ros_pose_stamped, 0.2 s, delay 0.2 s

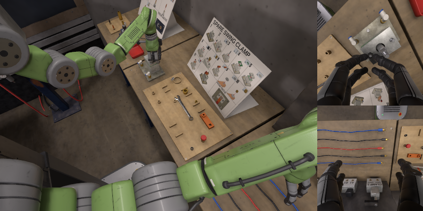R 561 -319 270, 0 0 -100, 0 100 0, 126, tips 18 -74 147, 18 74 147, -18 74 147, -18 -74 147. L 563 428 102, 0 0 -100, 62 78 0, 10, tips 19 13 147, 18 -13 147, -18 -12 146, -18 12 146. Base. Camera 299 -316 817, 15 53 -83, 88 -46 -14
right_pose: {position: {x: 0.5610, y: -0.3193, z: 0.2697}, orientation: {x: 0.000, y: -1.000, z: 0.001, w: 0.001}}
right_gripper: {position: 0.1261}
right_thumb: {thumb_x: 0.0184, thumb_y: -0.0738, thumb_z: 0.1467}
right_index: {index_x: 0.0184, index_y: 0.0737, index_z: 0.1467}
right_middle: {middle_x: -0.0184, middle_y: 0.0737, middle_z: 0.1467}
right_ring: {ring_x: -0.0184, ring_y: -0.0737, ring_z: 0.1467}
left_pose: {position: {x: 0.5626, y: 0.4284, z: 0.1016}, orientation: {x: 0.329, y: 0.944, z: 0.001, w: 0.001}}
left_gripper: {position: 0.0102}
left_thumb: {thumb_x: 0.0187, thumb_y: 0.0133, thumb_z: 0.1473}
left_index: {index_x: 0.0184, index_y: -0.0129, index_z: 0.1470}
left_middle: {middle_x: -0.0184, middle_y: -0.0122, middle_z: 0.1462}
left_ring: {ring_x: -0.0184, ring_y: 0.0118, ring_z: 0.1465}
base: {forward: 0.0000, left: 0.0000, turn_left: 0.000}

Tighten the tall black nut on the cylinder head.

right_pose: {position: {x: 0.5609, y: -0.3194, z: 0.2697}, orientation: {x: 0.000, y: -1.000, z: 0.001, w: 0.001}}
left_pose: {position: {x: 0.5624, y: 0.4281, z: 0.1013}, orientation: {x: 0.330, y: 0.944, z: 0.000, w: 0.001}}
left_gripper: {position: 0.0119}
left_thumb: {thumb_x: 0.0187, thumb_y: 0.0144, thumb_z: 0.1468}
left_index: {index_x: 0.0184, index_y: -0.0138, index_z: 0.1462}
left_middle: {middle_x: -0.0184, middle_y: -0.0070, middle_z: 0.1463}
left_ring: {ring_x: -0.0184, ring_y: 0.0054, ring_z: 0.1465}
base: {forward: -0.0001, left: 0.0001, turn_left: 0.000}
